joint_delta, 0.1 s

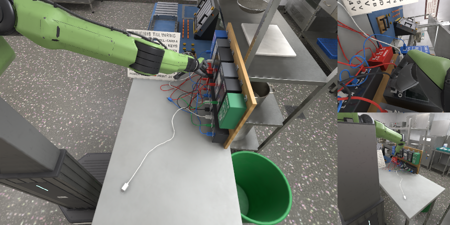R joints -29 72 64 -16 39, 323 -776 1025, -7 -72 -69, 99 -11 1, 0, tips 18 40 124, 16 59 125, 7 44 64, -10 42 56. Torso joints 892. Base. Camera -387 -530 1628, 61 -4 -79, -4 -100 2

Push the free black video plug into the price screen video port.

R518489472515478500t499515494i503484494m500501499r500500500 B500500500
